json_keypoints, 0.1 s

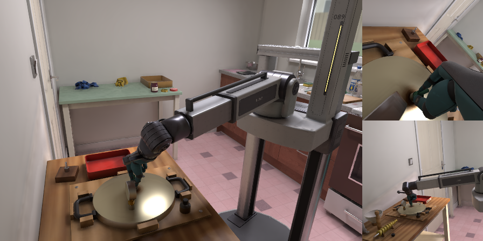R 700 -97 930, -1 0 -100, -6 -100 0, 0, tips 19 39 121, 16 63 122, 7 33 80, -8 30 72, -16 31 63. Base. Camera 1066 519 1413, -63 -69 -35, -75 67 3
{"arm": {"points": [701.3, -97.6, 1050.2, 700.7, -87.5, 930.3, 699.4, -107.5, 930.2], "thumb": [18.5, 38.6, 120.8], "index": [15.6, 62.9, 122.2], "middle": [6.5, 33.2, 79.7], "ring": [-8.0, 29.5, 71.9], "little": [-16.5, 30.9, 63.3]}, "base": [0.0, 0.0, 0.000]}

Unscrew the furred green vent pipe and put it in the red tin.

{"arm": {"points": [700.2, -99.8, 1050.7, 697.5, -89.5, 930.8, 702.9, -108.7, 930.7], "thumb": [24.1, 83.5, 84.7], "index": [28.6, 8.8, 83.2], "middle": [6.5, 32.2, 75.7], "ring": [-8.0, 28.5, 67.9], "little": [-16.5, 29.9, 59.3]}, "base": [0.0, -0.1, -0.001]}
